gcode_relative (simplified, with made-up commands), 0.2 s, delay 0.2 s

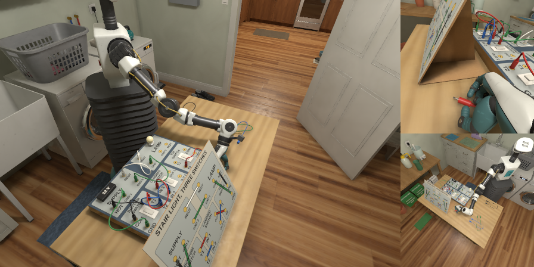R 324 -739 3, 9 -45 -89, -98 -20 1, 10, tips 18 29 106, 18 65 108, 6 43 74, -10 40 66, -21 39 59. Base. Camera -10 -1286 830, 28 68 -67, 93 -35 3

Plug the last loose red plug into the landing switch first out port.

G91 G1 X-0.1 Y-0.3 Z-0.3 A0.0 B0.0 C0.0 S9.8
